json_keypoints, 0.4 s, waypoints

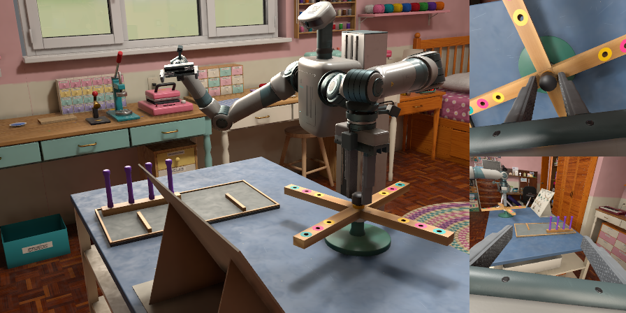R 617 -166 292, 13 99 -10, 99 -13 -5, 128. L 325 849 118, 0 0 -100, -26 96 0, 40. Base. Camera 827 1809 548, -20 -93 -29, -97 22 -4
{"right": {"points": [601.8, -284.4, 304.1, 544.0, -156.1, 296.1, 690.4, -175.9, 288.0]}, "left": {"points": [324.7, 849.4, 238.1, 316.7, 878.3, 118.1, 332.5, 820.5, 118.1]}, "base": [0.0, 0.0, 0.000]}

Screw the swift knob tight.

{"right": {"points": [601.7, -284.2, 304.2, 543.9, -155.9, 296.0, 690.4, -175.7, 288.3]}, "left": {"points": [325.2, 849.7, 237.7, 295.8, 856.9, 117.8, 353.8, 841.8, 117.6]}}
